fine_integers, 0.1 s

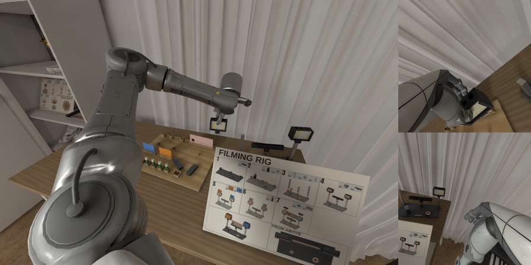R 649 -147 320, -10 28 -96, 98 21 -4, 104, tips 9 -10 133, 25 112 135, 7 113 135, -11 113 131. L 654 485 224, -14 21 -97, -80 -60 -1, 28, tips 15 -28 134, 26 -72 135, 7 -72 135, -11 -47 60. Base. Head 46 33. Camera 123 70 586, 58 61 -55, 72 -69 0
64893,-14664,32004,-18099,-22359,-2276,10370,876,-998,13307,2489,11226,13491,652,11268,13534,-1137,11309,13134,65410,48450,22444,-26822,13461,3373,2759,1492,-2834,13399,2589,-7200,13512,671,-7225,13515,-1092,-4690,6016,0,0,0,8092,5718

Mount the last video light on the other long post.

64867,-14662,32028,-18092,-22359,-2286,10370,877,-993,13308,2491,11222,13493,654,11266,13535,-1140,11305,13136,68365,43685,24224,-27050,13081,3414,1310,1695,-4952,12796,2368,-6172,13246,677,-6092,13124,-1162,-4633,5994,3,3,3,8087,5717
